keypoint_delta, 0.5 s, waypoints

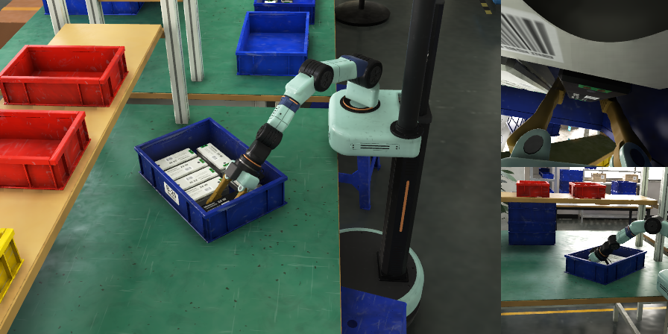R -115 1012 1199, -59 71 -38, 54 -1 -84, 49. Camera 1038, -2 59 80, 100 3 0

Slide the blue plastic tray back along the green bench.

R500490501493501511507501489
